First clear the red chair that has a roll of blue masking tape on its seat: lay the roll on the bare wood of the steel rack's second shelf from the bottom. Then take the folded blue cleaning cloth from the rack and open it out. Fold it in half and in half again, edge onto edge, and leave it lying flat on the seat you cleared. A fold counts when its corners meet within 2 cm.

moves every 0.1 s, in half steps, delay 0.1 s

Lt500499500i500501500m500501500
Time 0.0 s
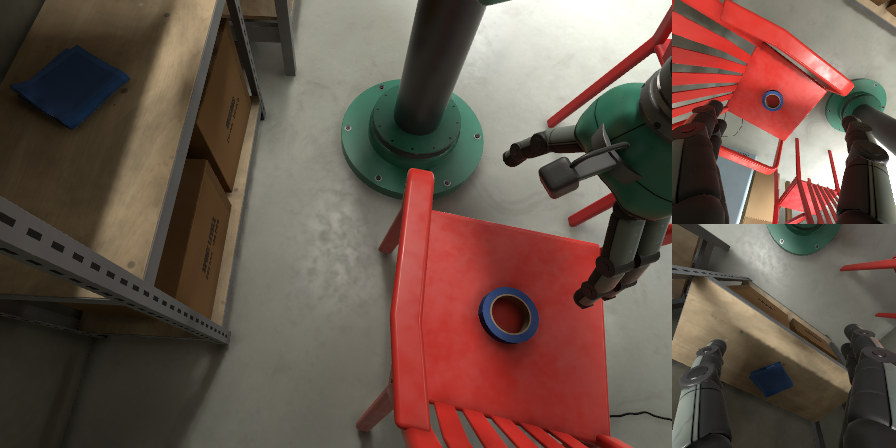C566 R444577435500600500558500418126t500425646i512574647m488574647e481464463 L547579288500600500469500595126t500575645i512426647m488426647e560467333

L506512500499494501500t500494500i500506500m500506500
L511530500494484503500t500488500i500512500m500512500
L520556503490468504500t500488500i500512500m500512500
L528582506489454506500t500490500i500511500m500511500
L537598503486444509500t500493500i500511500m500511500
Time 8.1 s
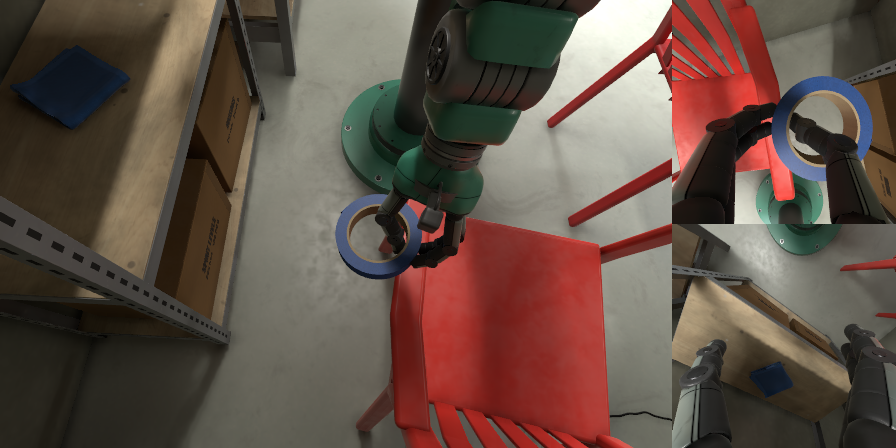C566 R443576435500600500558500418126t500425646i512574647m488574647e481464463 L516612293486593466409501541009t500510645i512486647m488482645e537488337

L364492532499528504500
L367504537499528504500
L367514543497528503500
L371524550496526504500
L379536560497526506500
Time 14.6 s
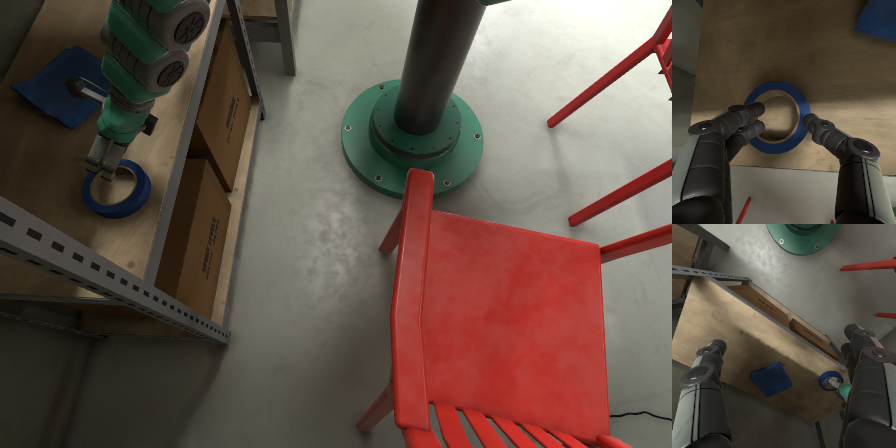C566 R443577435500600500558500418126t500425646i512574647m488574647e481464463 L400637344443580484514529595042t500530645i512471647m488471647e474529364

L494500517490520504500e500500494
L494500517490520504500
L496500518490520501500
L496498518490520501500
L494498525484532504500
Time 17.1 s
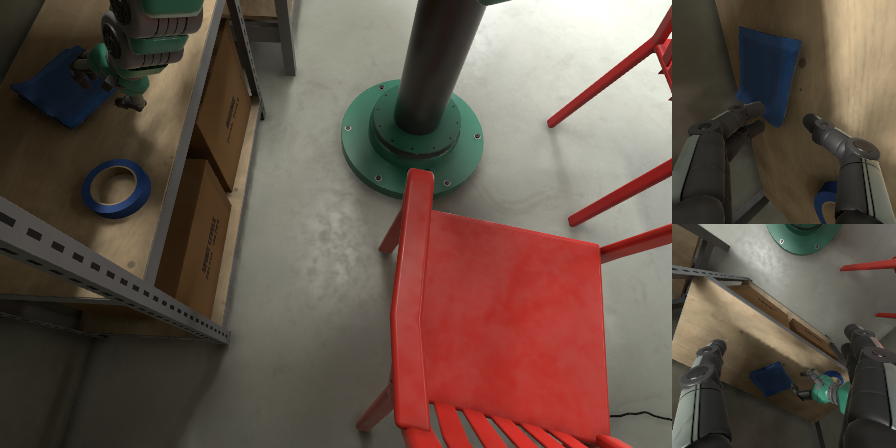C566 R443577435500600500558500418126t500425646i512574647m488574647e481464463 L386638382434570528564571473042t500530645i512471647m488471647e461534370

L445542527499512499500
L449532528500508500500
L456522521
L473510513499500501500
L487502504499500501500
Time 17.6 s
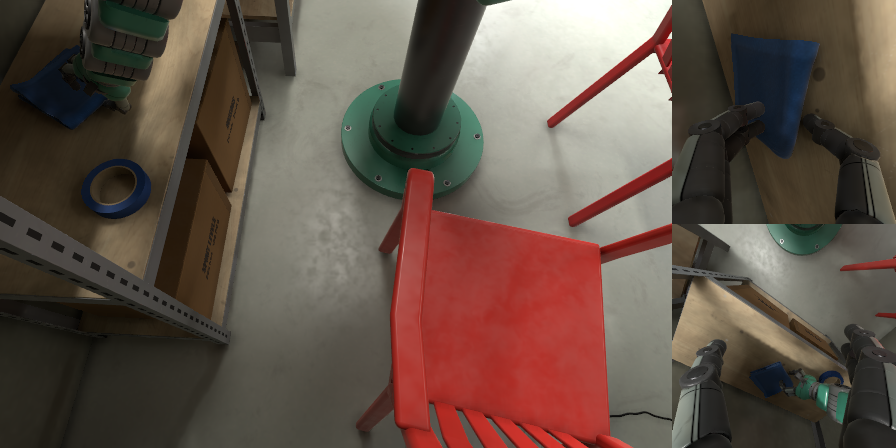C566 R443577435500600500558500418126t500425646i512574647m488574647e481464463 L375645388437571532564571469042t500530645i512471647m488471647e455543373

hold
hold
L499502501t500497500i500503500m500503500
L499504501t500495500i500505500m500506500
L497506503t500495500i500505500
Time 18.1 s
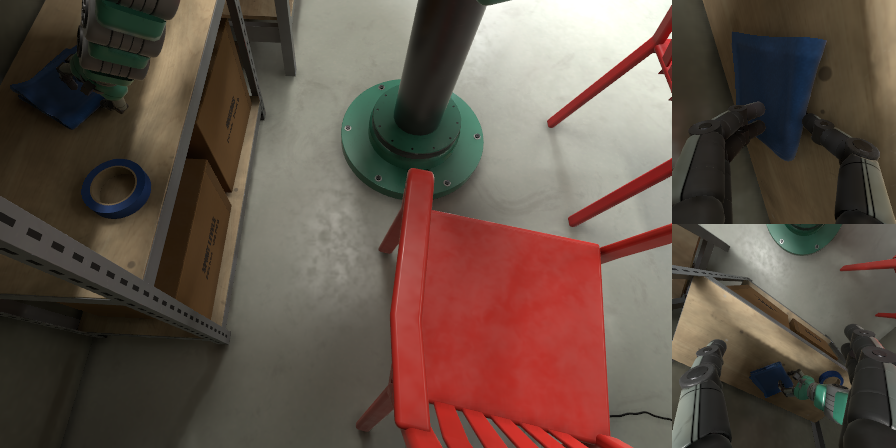C566 R443577435500600500558500418126t500425646i512574647m488574647e481464463 L374646388437571532563571468037t500528645i512473647m488473647e454545374

L497506503t500495500i500505500m500506500
L494506503t500495500i500505500m500506500
L494506503t500495500i500505500m500506500
L496506504t500495500i500505500m500506500
L496506504t500495500i500505500m500506500
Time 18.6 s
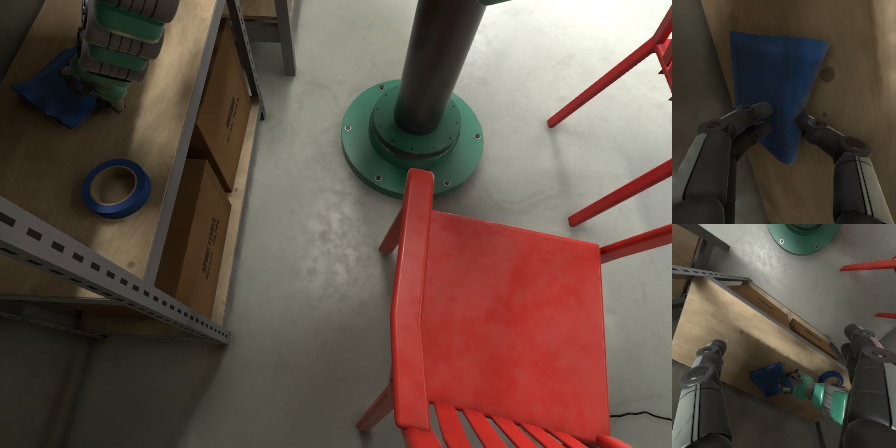C566 R443577435500600500558500418126t500425646i512574647m488574647e481464463 L373647389437571532563571468022t500520645i512480647m488482647e454546374

L497506503t500495500i500505500m500506500
L497506503t500495500i500505500m500506500
L496504501t500495500i500505500m500506500
L496502501t500495500i500505500m500506500
Lt500495500i500505500m500506499
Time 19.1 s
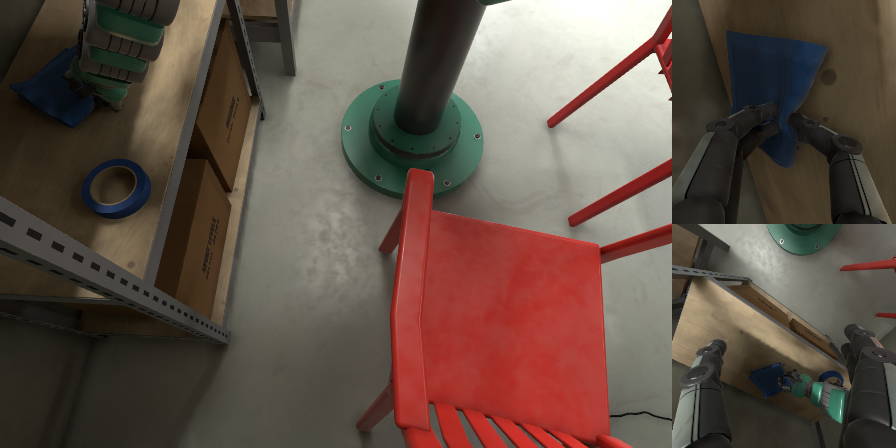C566 R443577435500600500558500418126t500425646i512574647m488574647e481464463 L373648389437571532563571468008t500514646i512487647m488489647e453548375

L500498500t500495500i500506500m500507499
L506492497t500494500i500506500m500507499
L516482493t500493499i500507499m500507499
L531466486t500498499i500508499m500508499
L544454479i500509498
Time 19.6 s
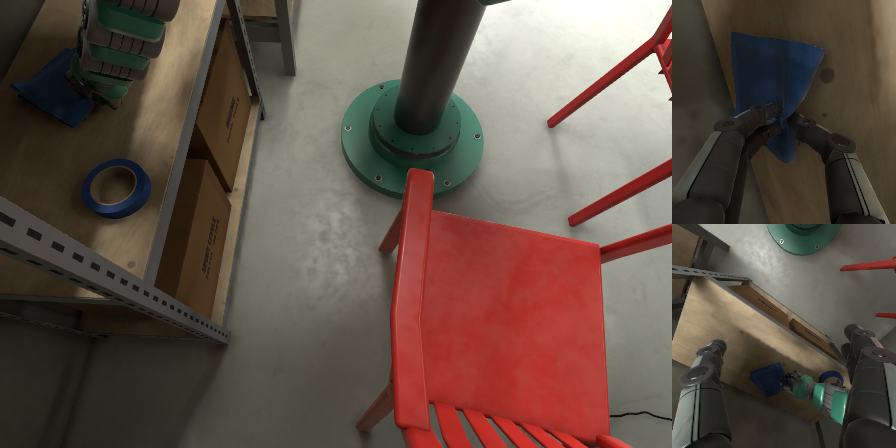C566 R443577435500600500558500418126t500425646i512574647m488574647e481464463 L376645388437571532563571468003t500512647i512491648m488493648e455543374

L545448474t500490496i500507497m500508497
L540454477t500479491i500512493m500513493
L527472487t500471485i500518490m500519489
Lt500471484i500520489m500520488
Li500519490
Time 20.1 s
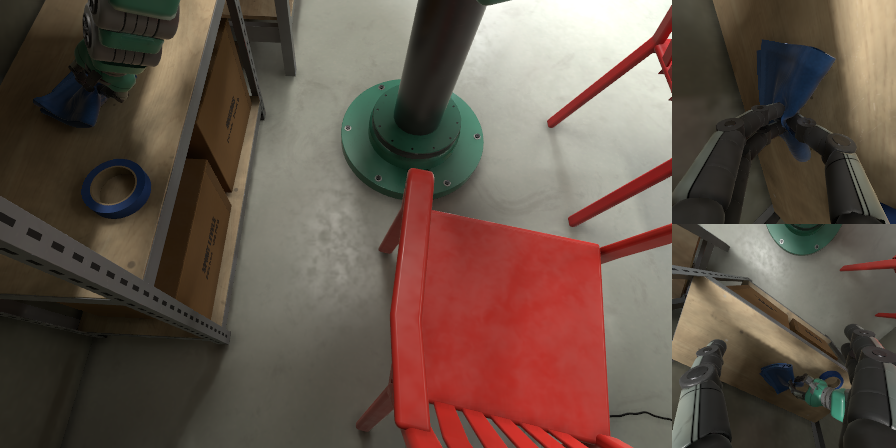C566 R443577435500600500558500418126t500425646i512574647m488574647e481464463 L384636384437571532563571468000t500511647i512493647m488495647e460532371

Lt500473485m500519489
hold
hold
hold
L518486490500490497500
L540470480499478496500
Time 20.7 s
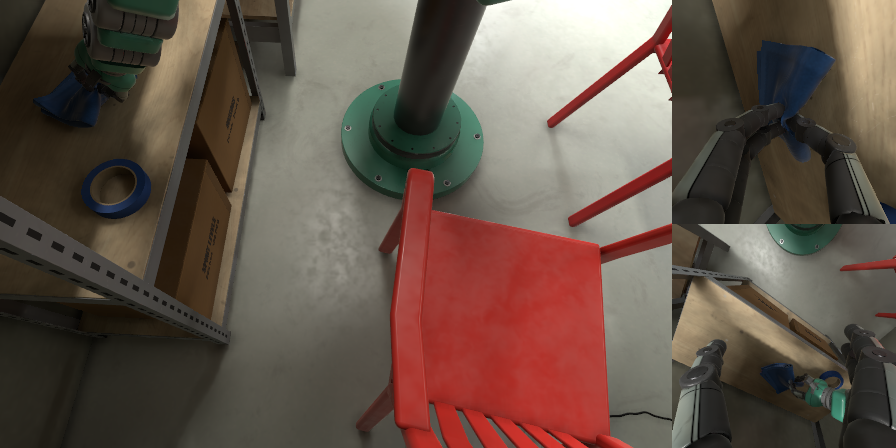C566 R443577435500600500558500418126t500425646i512574647m488574647e481464463 L385635383436571530564570470000t500511647i512493647m488495647e460531371

L565452472499464493500
L582438466499454490500
L592434467500450489500
L595436467500452486500
L597438462501452482500
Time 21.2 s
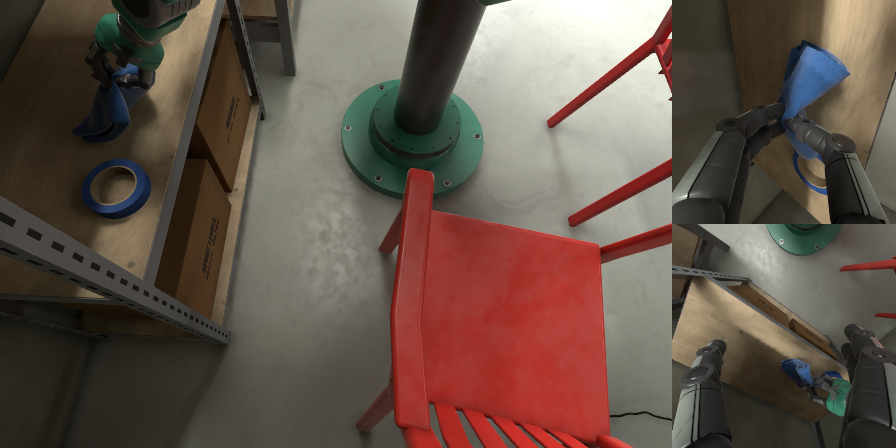C566 R443577435500600500558500418126t500425646i512574647m488574647e481464463 L402622375434575508575566493000t500511647i512494646m488495647e471514373

L606438450504448479500
L612438442506446477500
L613442435510448476500
L613450432513450473500
L609450428515450473500
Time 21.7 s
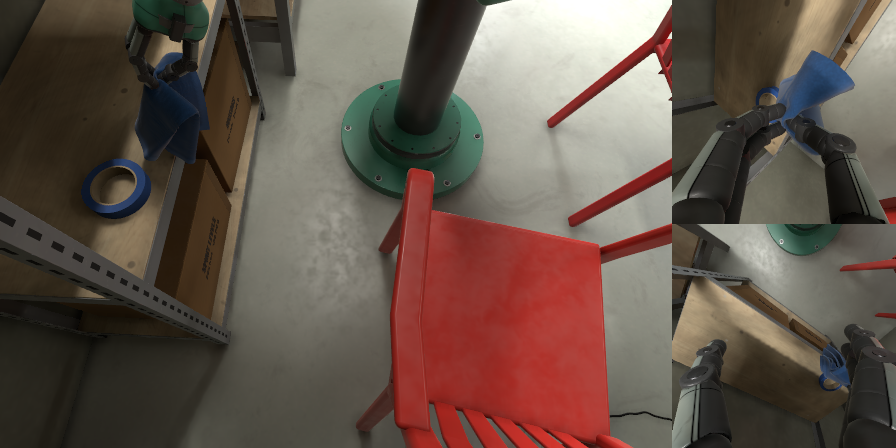C566 R443577435500600500558500418126t500425646i512574647m488574647e481464463 L433606359452587485580550534000t500511647i512495646m488496647e490488379

L610454429515450473500
L610452426515450473500i500517492
L612454425515450473500
L613456423517446474500
L613460426515442479500
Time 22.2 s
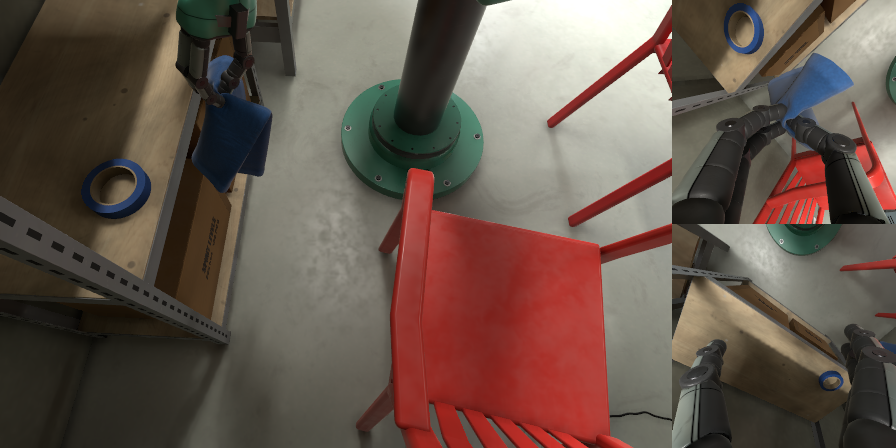C566 R443577435500600500558500418126t500425646i512574647m488574647e481464463 L461595340479596484564526572000t500511647i512496645m488496647e507475367

L613468426514438483500
L610478429513434487500
L604486432513430493500
L599490435511430497500
L595492436510430499500
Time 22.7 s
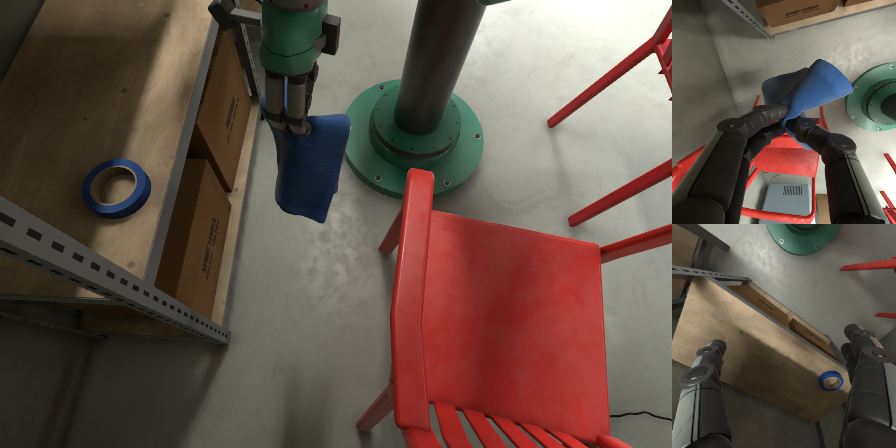C566 R443577435500600500558500418126t500425646i512574647m488574647e481464463 L489590323494599489516512598000t500511647i512496645m488496647e521470356

L593492438508430497500
L596494440508432497500
L596494440508432500500
L595496439508432500500
L596500437510432501500
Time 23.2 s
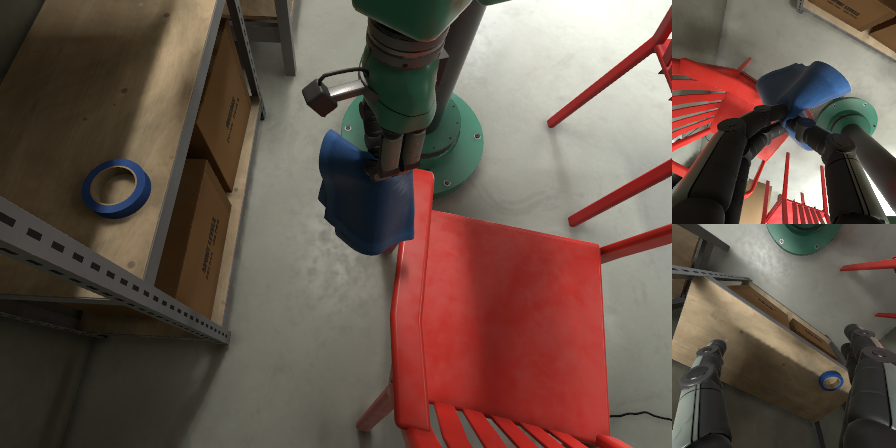C566 R443577435500600500558500418126t500425646i512574647m488574647e481464463 L513588307499600496457504590000t500511647i512497645m488496647e535470345

L599510432510432501500
L602526426509434506500
L603546425510438510500
L600566428511444514500
L592582428511450517500
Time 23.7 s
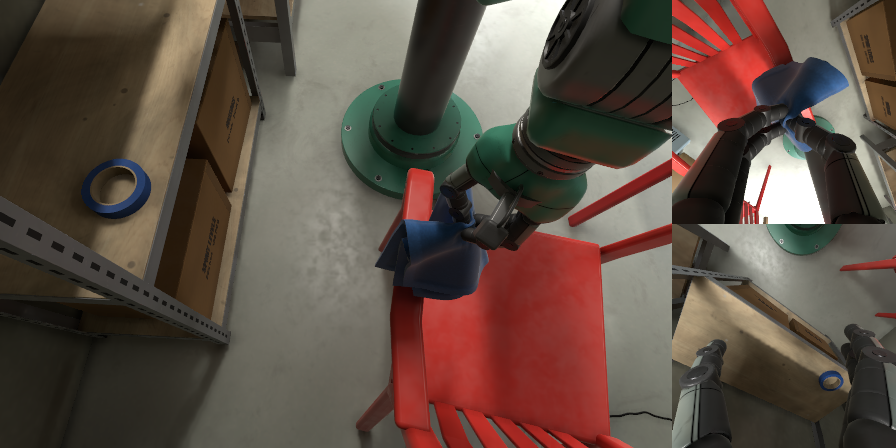C566 R443577435500600500558500418126t500425646i512574647m488574647e481464463 L538597289492600504416491554000t500511647i512497645m488496647e557479325

L573602440510456518500
L551620457509466523500
L527634473509476525500
L503640489507486527500
L489640500506492528500
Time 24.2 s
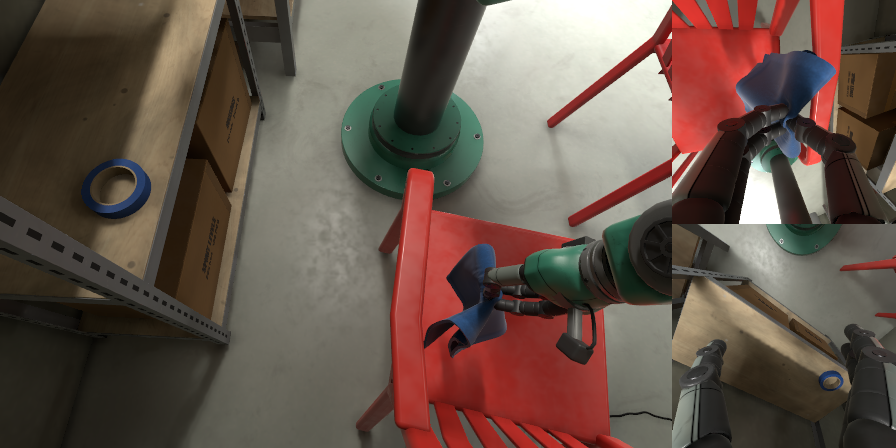C566 R443577435500600500558500418126t500425646i512574647m488574647e481464463 L550623279473596509408471528000t500511647i512497645m488496647e577501309

L489634503504494527500
L500622500504494524500
L528604494504496521500
L558586487503498520500e535608487
L579568480500500514500e542588486
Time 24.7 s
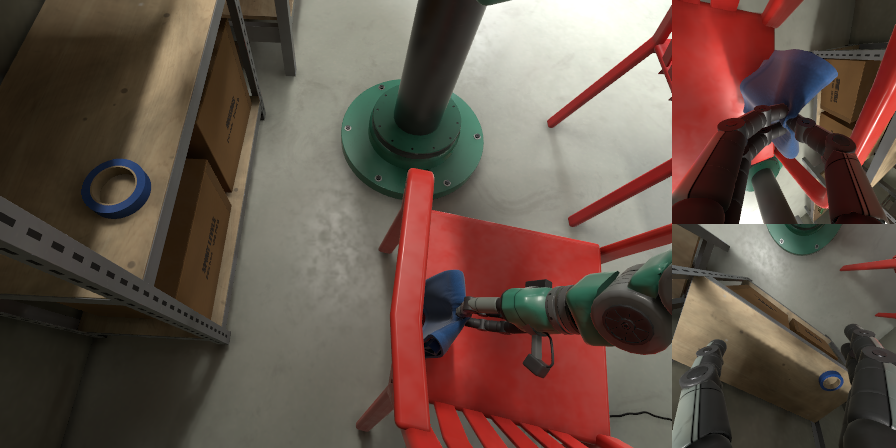C566 R443577435500600500558500418126t500425646i512574647m488574647e481464463 L554656278450586513417449520000t500511647i512497645m488497646e588542302

L586556479m500518491e540570486
R500500500 L590546477499500496500
L592544479497500489500
L586546479496500484500
L586552479494500480500
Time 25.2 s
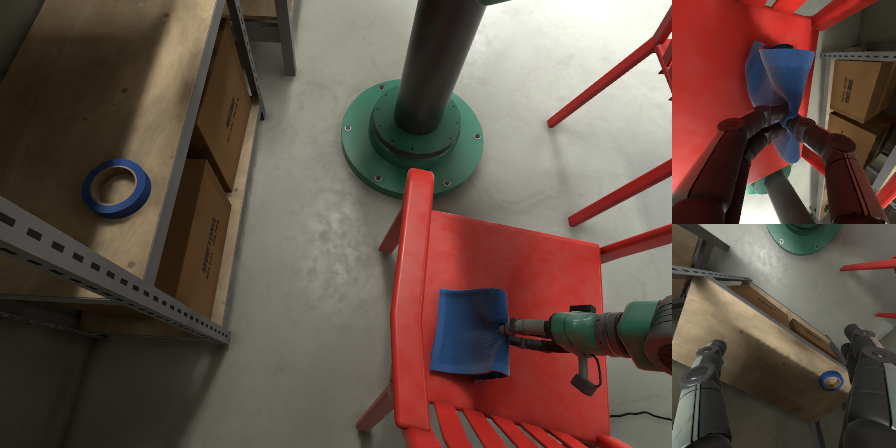C566 R443577435500600500558500418126t500425646i512574647m488574647e481464463 L576668272453587513415451522000t500511647i512497645m488497646e596557299

L581556479493500476500
L576560480493500473500
L573562480491498472500
L568558483491498472500
L557552489493500476500
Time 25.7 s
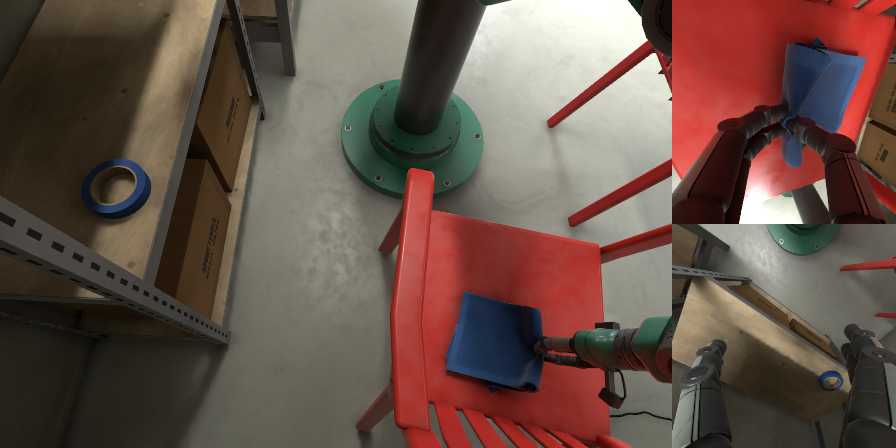C566 R443577435500600500558500418126t500425646i512574647m488574647e481464463 L595682267470595508408469523000t500511647i512497645m488496647e596566298

L545542489494500480500e496528496
L527524490496500487500e500510494
L511510497
hold
hold
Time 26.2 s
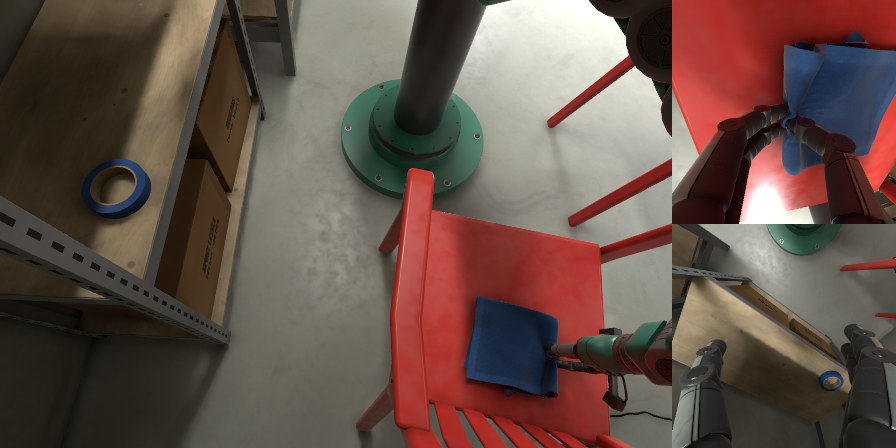C566 R443577435500600500558500418126t500425646i512574647m488574647e481464463 L603690266481598505405480524000t500510647i512496645m488496647e595573297

R500500500
L497500500
L483504503500498503500
L467506507501500507500
L451506513504500513500
L441504517506500517500
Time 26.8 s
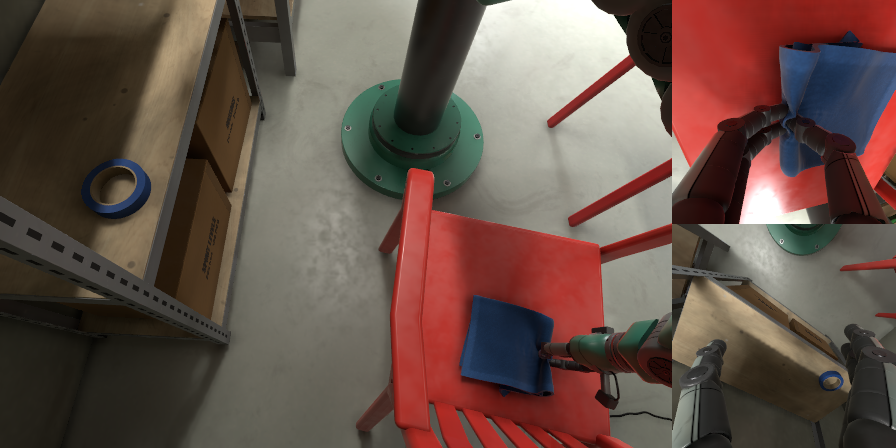C566 R443577435500600500558500418126t500425646i512574647m488574647e481464463 L599690267478597505406477524000t500510647i512496645m488496647e595573297

L435502517506500520500
L438500517504500521500
L448500513504500518500
L460500509503500514500
L476500504503500508500
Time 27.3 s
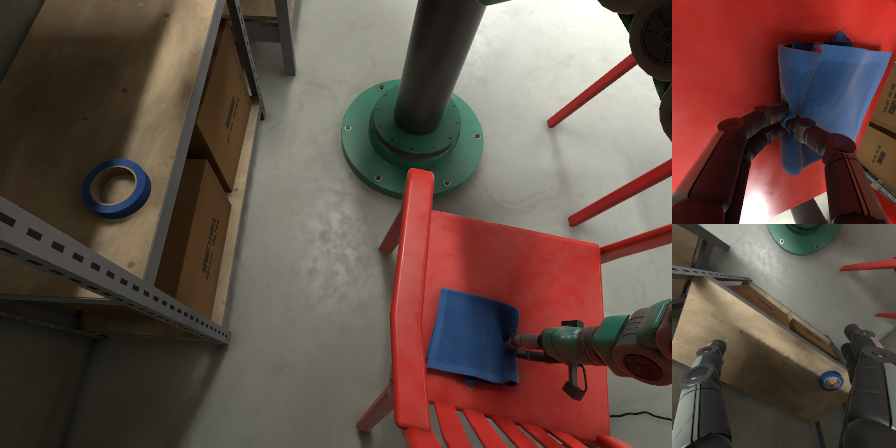C566 R443577435500600500558500418126t500425646i512574647m488574647e481464463 L583691271463593510410462523000t500511647i512497645m488496647e594574297

hold
hold
hold
hold
L504498499t500474486i500514493m500517491
L506496497t500489493i500500499m500502497
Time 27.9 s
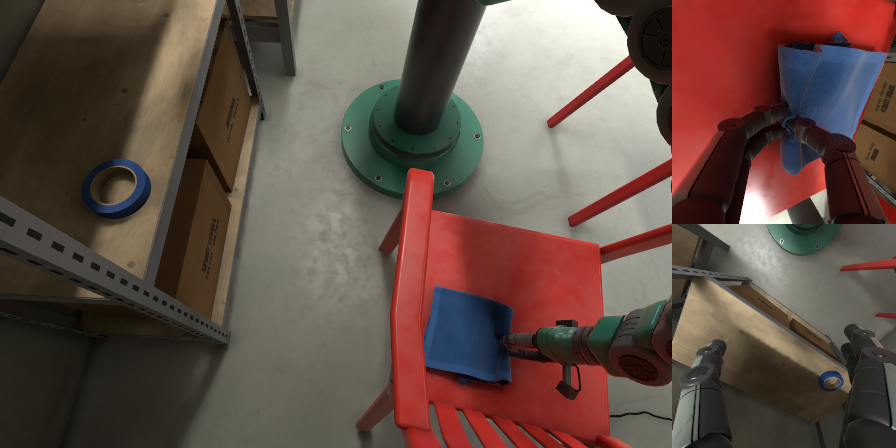C566 R443577435500600500558500418126t500425646i512574647m488574647e481464463 L581690271461591510411460523000t500511647i512497645m488496646e593574297

L507494499t500519501i500473504m500475503
L507494499t500540500i500457503m500459502
L507494499t500541500i500460501m500453499
L508490497t500529498i500474499m500469498
L514474497i500485498
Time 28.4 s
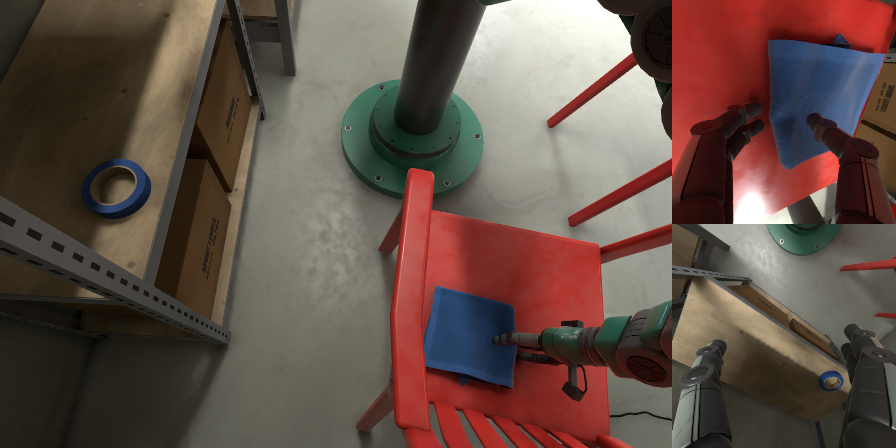C566 R443577435500600500558500418126t500425646i512574647m488574647e481464463 L583689271461592510411460523063t500542648i512462649m488462649e595574297

L517456497499504501500m500495499
L506438503492522503500t500501500
L493432513486542503500
L477432520482556504500
L469438523480562506500e501424504
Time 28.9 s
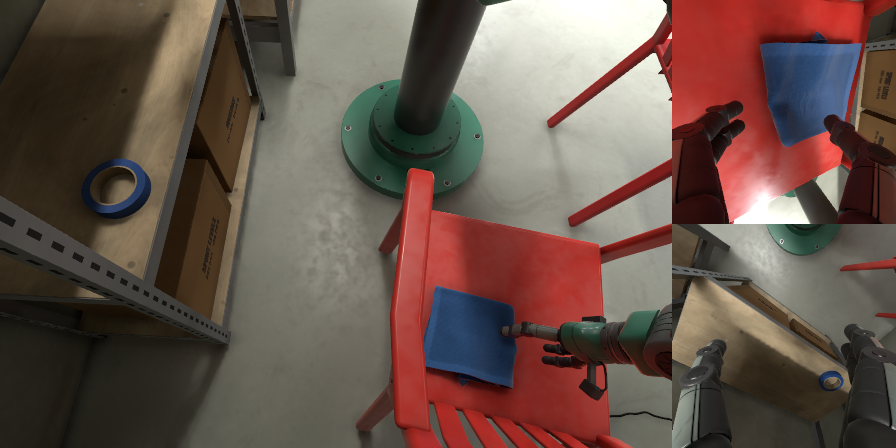C566 R443577435500600500558500418126t500425646i512574647m488574647e481464463 L584675272462592511418461542090t500554646i512447647m488447647e597558298

L466442523479564504500e501426504
L466444526479564504500
L466440523477564506500
L465442524480564506500
L465440521480564506500
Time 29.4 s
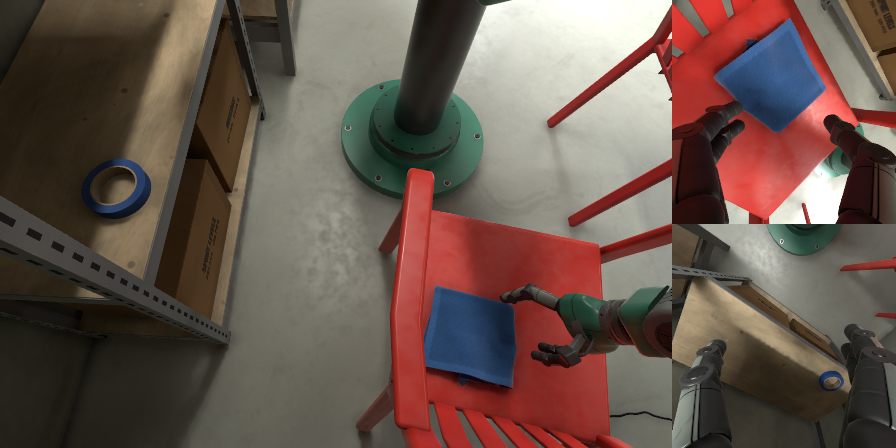C566 R443577435500600500558500418126t500425646i512574647m488574647e481464463 L577662277464593513451470582090t500554646i512447647m488447647e597543300

L465444524480564506500
L466440523477564506500
L465444527480564506500
L468442521479562504500
L469448523482558504500
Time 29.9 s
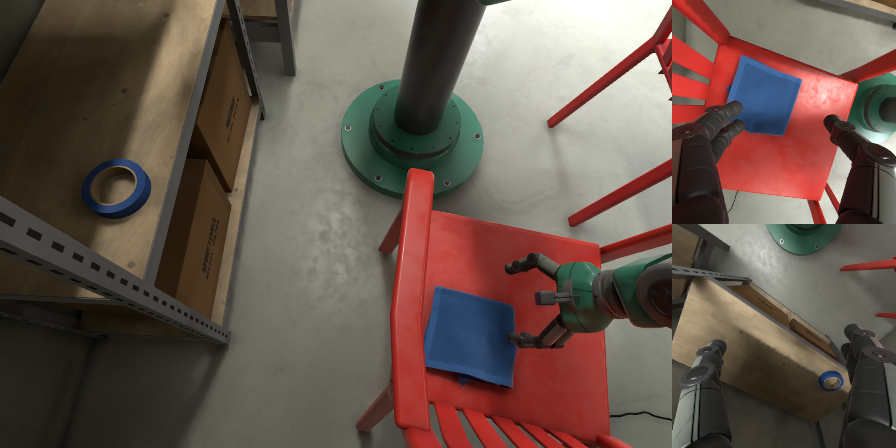C566 R443577435500600500558500418126t500425646i512574647m488574647e481464463 L567646284469594514511489599090t500554646i512447647m488447647e594523305

L476458516484544504500
L483472511492530503500
L492488509497516503500
L496494504499508501500
hold
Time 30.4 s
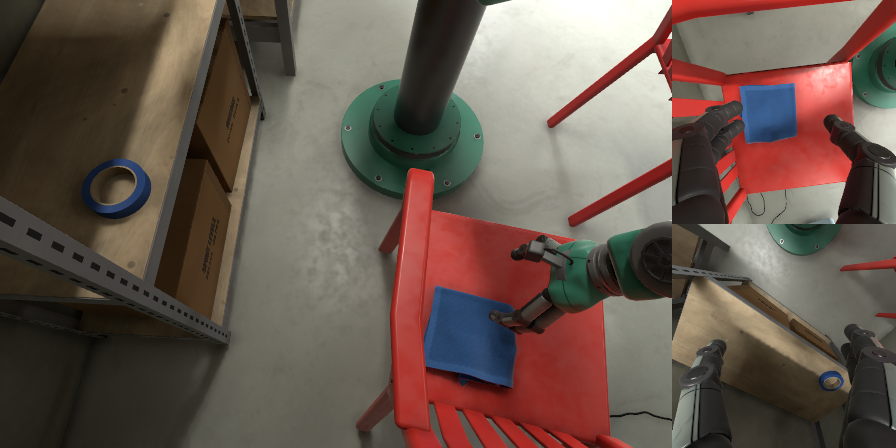C566 R443577435500600500558500418126t500425646i512574647m488574647e481464463 L562638287471595513540500592090t500554646i512447647m488447647e592517308

L499498501500502500500
hold
hold
hold
L497508497497510500500t500493500i500504500m500505500
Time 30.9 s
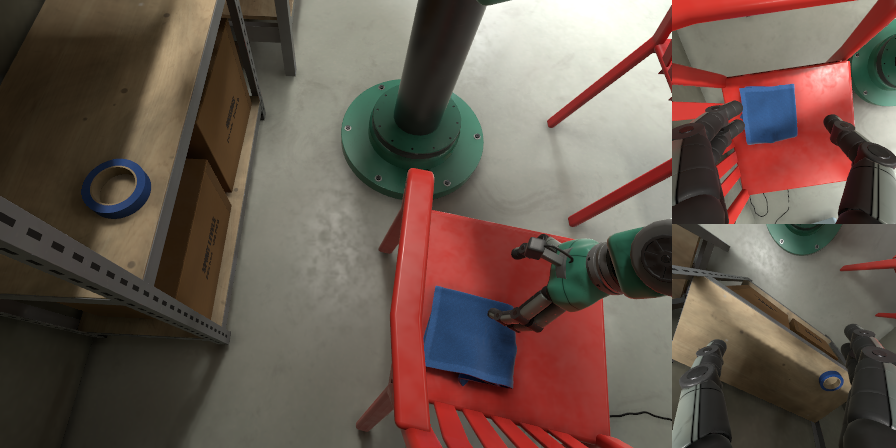C566 R443577435500600500558500418126t500425646i512574647m488574647e481464463 L562638288471595513541500591090t500554646i512447647m488447647e592516308

L493518496496522499500t500487500i500510500m500511500
L490530493492538497500i500511500m500512500
L489540492487550496500i500511500m500512500
L486548489484558496500t500497500i500512500m500512500
L484550487483560494500t500497500i500512500m500512500
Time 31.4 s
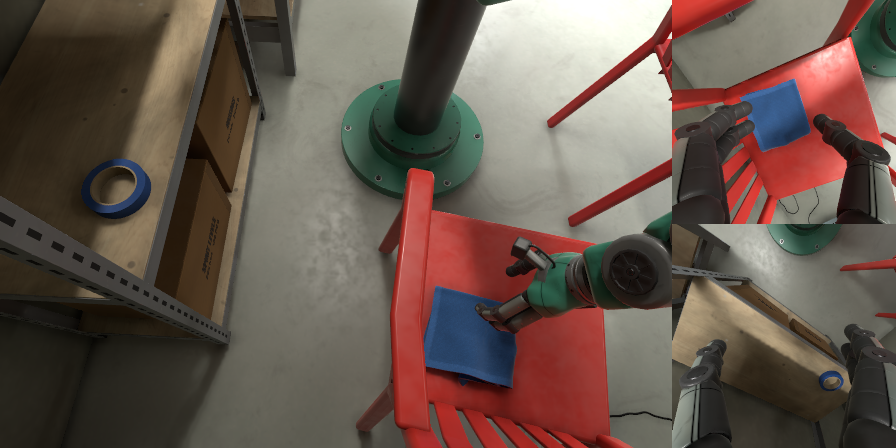C566 R443577435500600500558500418126t500425646i512574647m488574647e481464463 L560644286476596515566505575065t500542646i512459647m488460647e587521306

L486548486483562494500t500494500i500512500m500512500
L484546487483562494500t500490500i500512500m500511500
L484548487483562494500t500488500i500506500m500505500
L483550489483562494500t500488500i500506500m500504500
L484550490483562494500t500494499i500506499m500506499
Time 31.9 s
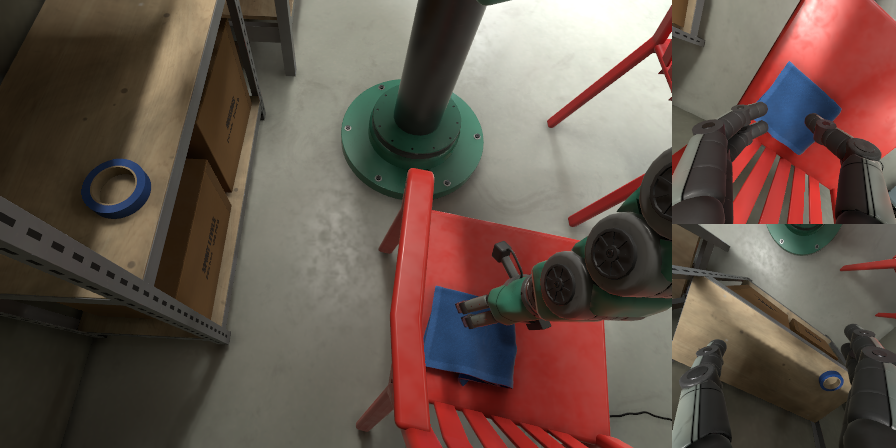C566 R443577435500600500558500418126t500425646i512574647m488574647e481464463 L556658282489599510597508523037t500529646i512475647m488475647e572532302

L484550487483560494500i500502500m500502500
L482558490483556494500t500495499i500504499m500503499
L476568496487548496500t500498500i500499500m500499500
L473576501492532497500
L470578504496514499500
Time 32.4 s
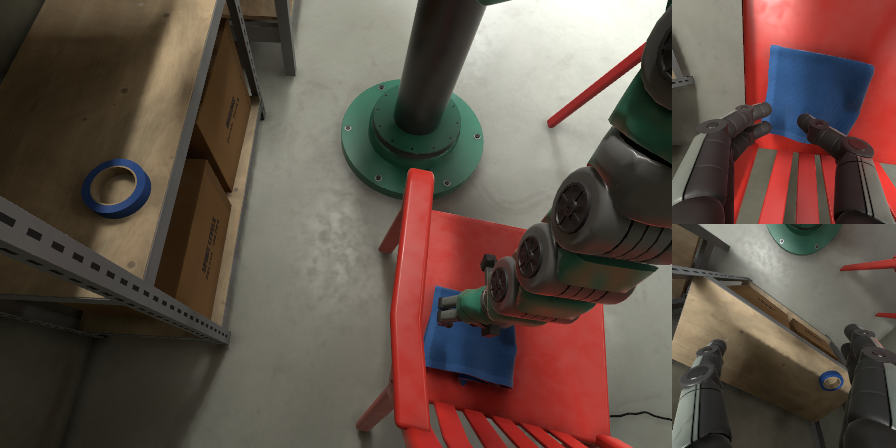C566 R443577435500600500558500418126t500425646i512574647m488574647e481464463 L552672280495600503598505480028t500523645i512478646m488478646e563542301

L473576507497504500500
L477568503
L487556501
L494544503
L499524501
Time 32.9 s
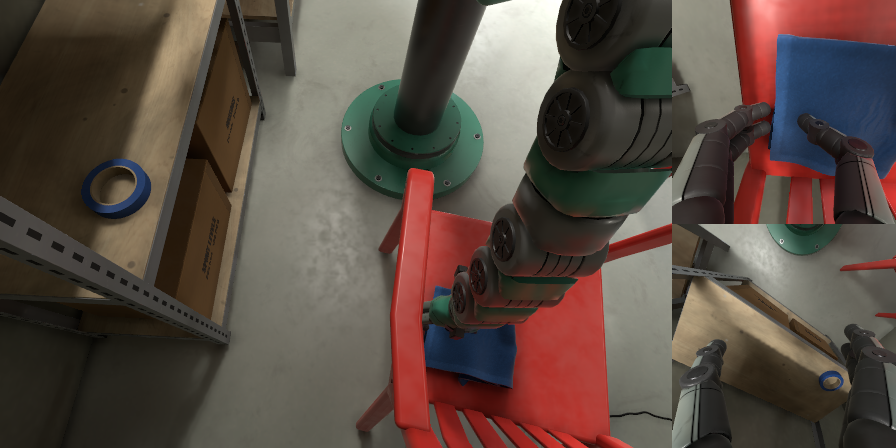C566 R443577435500600500558500418126t500425646i512574647m488574647e481464463 L547689281496600502597505476029t500524645i512477647m488477646e552559301

hold
hold
hold
L503500500t500496500i500505500m500504500
L506500500
L507502499t500496500i500505500m500504500
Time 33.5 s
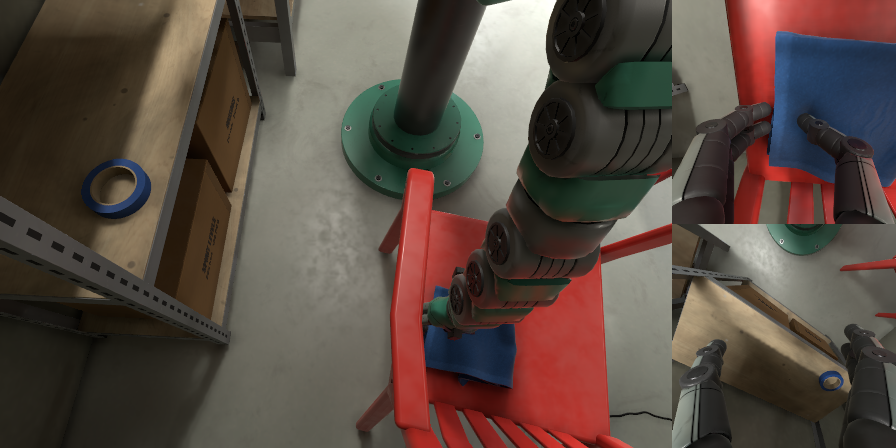C566 R443577435500600500558500418126t500425646i512574647m488574647e481464463 L547691281495600501597505476026t500522645i512479647m488479646e552561301

L507502499t500496500i500505500m500504500
L507500499t500496500i500505500m500504500
L507500499t500496500i500505500m500504500
L507502499t500496500i500505500m500504500
L507502499t500496500i500505500m500504500
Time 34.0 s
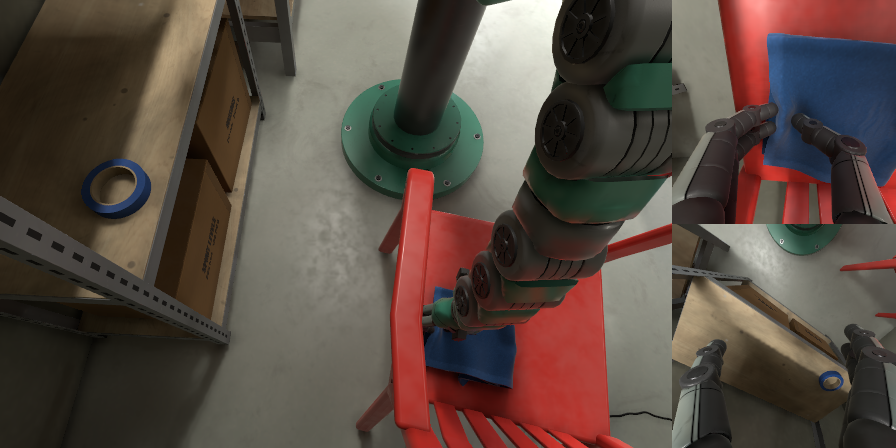C566 R443577435500600500558500418126t500425646i512574647m488574647e481464463 L549691281495600501597505476012t500516645i512487647m488485646e553562300

L507500499t500496500i500505500m500504500
L507500499t500496501i500505500m500504501
Lt500496500i500506499m500504500
L503500500t500495500i500507499m500505500
L500496500t500495500i500506500m500506500
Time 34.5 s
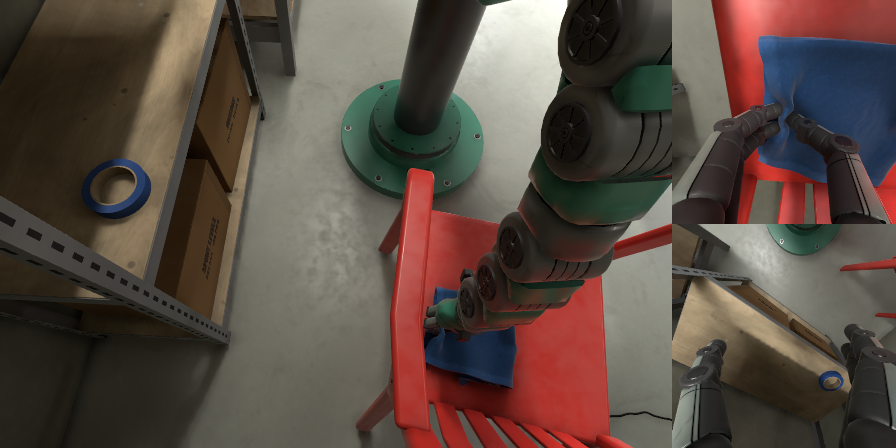C566 R443577435500600500558500418126t500425646i512574647m488574647e481464463 L550691281495600501597505476002t500511646i512492647m488490647e555561300

L500492500t500494500i500506500m500506500
L500486500t500496499i500507499m500506499
L503480500t500498498m500507499
L506476497t500491496i500508496m500506497
L506476497t500482492i500514493m500512494
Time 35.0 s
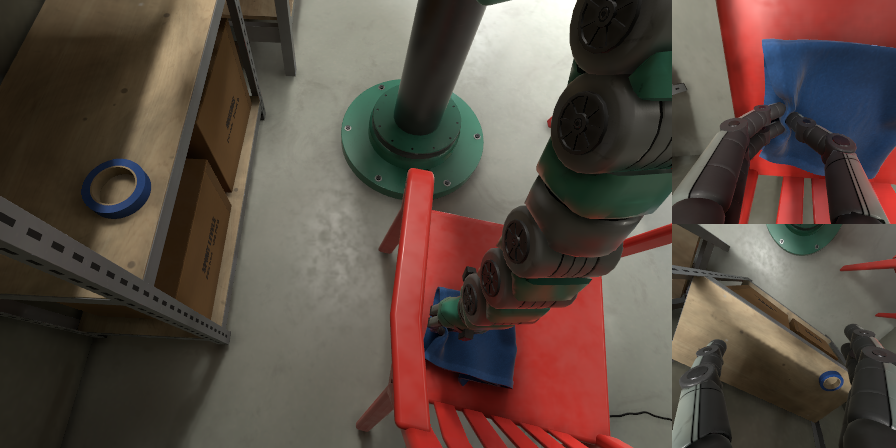C566 R443577435500600500558500418126t500425646i512574647m488574647e481464463 L551687281495600501597505476000t500512647i512495648m488495647e556558300

L506480497t500473486i500519489m500517490
L506486497t500473485i500521489m500518490
hold
hold
hold
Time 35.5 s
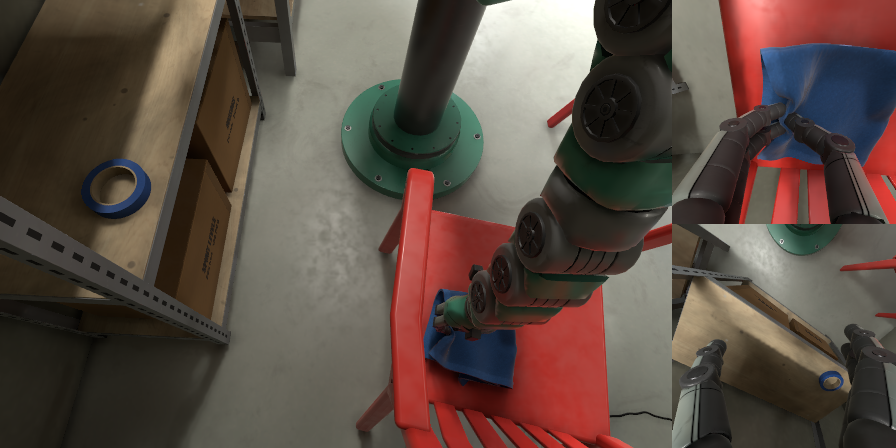C566 R443577435500600500558500418126t500425646i512574647m488574647e481464463 L552684280495600501597505476000t500509646i512495648m488496647e558555300

L511480497
L527462493
L555450484500500497500
L576450477
L592460473
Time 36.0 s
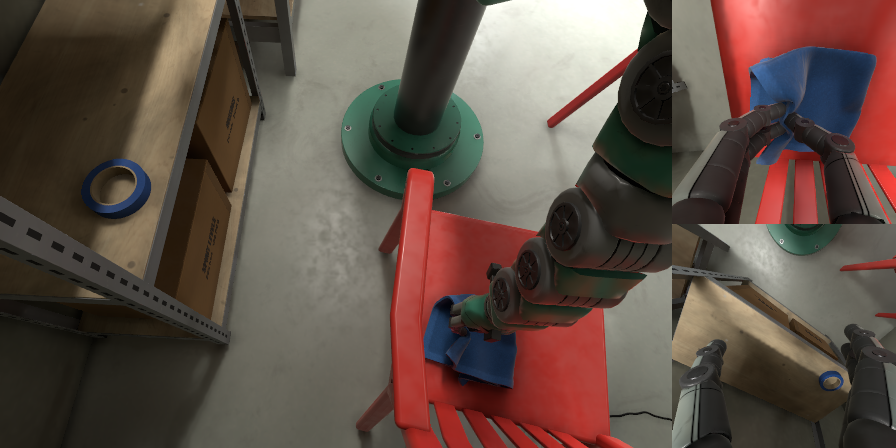C566 R443577435500600500558500418126t500425646i512574647m488574647e481464463 L561675277496600501597504476000t500509646i512495648m488496647e567547300

L600476473500500497500
L605492474
L603502473500500497500
L602516474500500497500
L602524471
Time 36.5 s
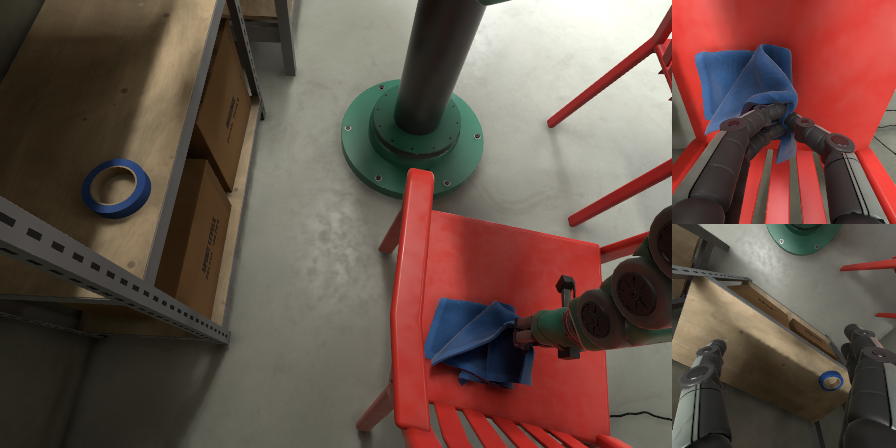C566 R443577435500600500558500418126t500425646i512574647m488574647e481464463 L585673271498600501597503476000t500509646i512495648m488496647e582546300

L598536473499500496500
L592548476
L578552479
L561554484
L541550487
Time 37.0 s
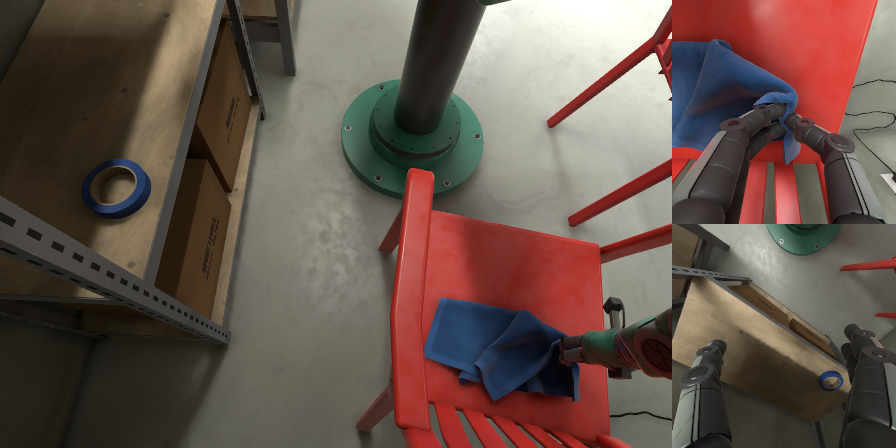C566 R443577435500600500558500418126t500425646i512574647m488574647e481464463 L609685264499600501597501476000t500509646i512495648m488496647e595562296

L525544494
L514526497497500497500
hold
hold
hold
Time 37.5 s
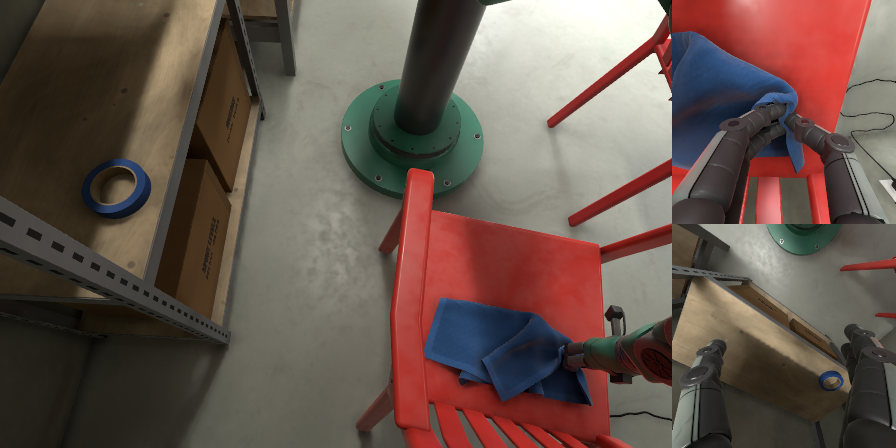C566 R443577435500600500558500418126t500425646i512574647m488574647e481464463 L612691264500600500597500476000t500509646i512495648m488496647e597568295

L501498499t500480489i500515492m500512494
L506496497t500504499i500491500m500488501
L508494497t500528501i500467501m500462502
L510494499t500543500i500460500m500457501
L511492497t500539499i500466499m500466499
L514484497i500476498m500479498
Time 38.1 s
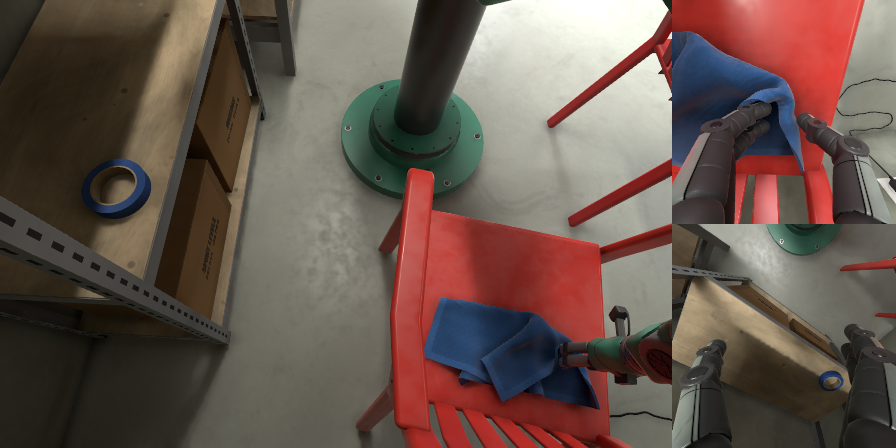C566 R443577435500600500558500418126t500425646i512574647m488574647e481464463 L614690263500600500597500476059t500539648i512464649m488462649e598568295

L507464499i500487498
L493442501
L466416509
L439402519
L418394523504494501500
